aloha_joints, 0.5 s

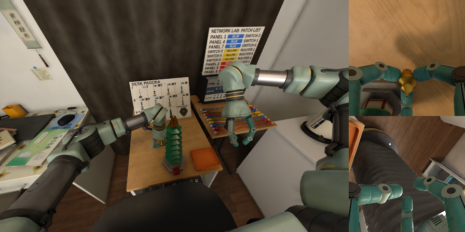R joints 114 58 -112 111 -100 136 4, 307 -315 261, -60 1 -80, -80 3 60, 22, tips 0 -16 133, 18 10 147, -18 11 146. L joints 75 3 -87 74 -139 106 37, 517 -48 40, 0 0 -100, 100 -1 0, 20, tips 0 18 132, 16 -9 132, -16 -9 132. Torso joints 329. Base. Camera 109 -23 612, 73 -18 -66, -24 -97 0
[1.302, 0.051, -1.518, 1.289, -2.433, 1.857, 0.641, 0.14, 0.000, 0.018, 0.132, 0.016, -0.009, 0.132, -0.016, -0.009, 0.132, 1.997, 1.010, -1.952, 1.945, -1.753, 2.374, 0.076, 0.16, 0.000, -0.016, 0.133, 0.018, 0.010, 0.147, -0.018, 0.011, 0.146, 0.329, 0.000, 0.000, 0.000]

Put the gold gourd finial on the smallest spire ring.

[1.514, 0.058, -1.420, 1.395, -2.378, 2.106, 0.968, 0.04, 0.000, 0.015, 0.130, 0.010, -0.006, 0.129, -0.009, -0.006, 0.129, 1.997, 1.010, -1.952, 1.945, -1.754, 2.374, 0.076, 0.15, 0.000, -0.016, 0.133, 0.018, 0.009, 0.148, -0.018, 0.010, 0.146, 0.329, 0.000, 0.000, 0.000]
